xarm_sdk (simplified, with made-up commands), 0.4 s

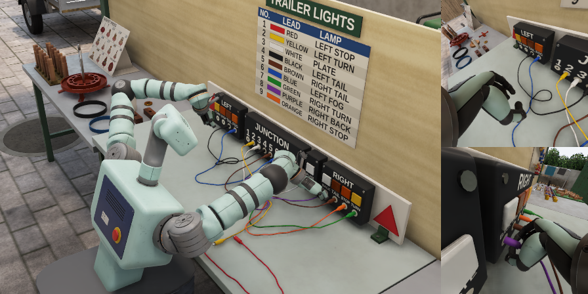R 741 -134 847, 57 -2 -82, 0 -100 3, 1, tips 14 29 90, 16 47 91, 6 38 52. L 547 313 992, 33 -30 -90, -17 -95 26, 10, tips 14 -23 91, 15 -56 91, 5 -36 62. Base. Camera -382 -1189 1918, 47 73 -50, 84 -54 0
right.set_servo_cartesian([740.6, -133.7, 846.6, 177.9, -34.7, 1.4])
right.set_gripper_position(7)
right.move_thumb(14.0, 29.2, 90.0)
right.move_index(15.5, 46.6, 91.5)
right.move_middle(5.9, 38.3, 52.0)
left.set_servo_cartesian([547.1, 313.0, 992.0, 163.9, -21.2, -3.9])
left.set_gripper_position(108)
left.move_thumb(14.4, -23.1, 90.8)
left.move_index(14.7, -55.6, 91.4)
left.move_middle(5.4, -36.3, 62.0)
base.move(0.0, 0.0, 0.0)

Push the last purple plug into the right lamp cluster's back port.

right.set_servo_cartesian([740.1, -133.8, 846.4, 177.8, -34.6, 1.4])
right.set_gripper_position(0)
right.move_thumb(16.8, 45.5, 79.9)
right.move_index(19.5, 30.7, 79.9)
right.move_middle(5.8, 37.5, 52.2)
left.set_servo_cartesian([547.1, 313.1, 991.9, 163.9, -21.2, -3.9])
left.set_gripper_position(109)
left.move_thumb(14.8, -23.3, 90.0)
left.move_index(14.3, -55.3, 91.4)
left.move_middle(5.4, -36.3, 62.1)
base.move(-0.1, -0.1, 0.0)
